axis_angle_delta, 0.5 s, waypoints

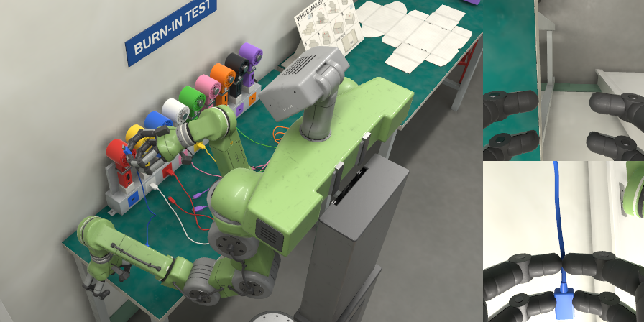R 458 170 475, 65 62 -44, -69 72 0, 0, tips 18 -8 130, 18 7 129, -18 14 132, -18 -14 132. L 427 340 109, 0 0 -100, 0 100 0, 38, tips 18 27 131, 18 -27 131, -18 -27 130, -18 27 130. Base. Camera -352 795 1531, 40 -55 -73, -79 -61 3

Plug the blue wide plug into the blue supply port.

right position: -5.3 -5.8 -13.3; rotation: -0.70 0.71 0.07 19.6; thumb: 0.0 0.0 0.0; index: 0.0 0.0 0.0; middle: 0.0 -0.6 -0.3; ring: 0.0 0.6 -0.3
left position: 0.0 -0.1 0.0; rotation: 1.00 -0.09 -0.04 0.1; gripper: 3.8; thumb: 0.1 0.1 0.0; index: 0.0 0.0 0.0; middle: 0.0 0.0 0.0; ring: 0.0 0.0 0.0
base: 0.0 0.0 0.0
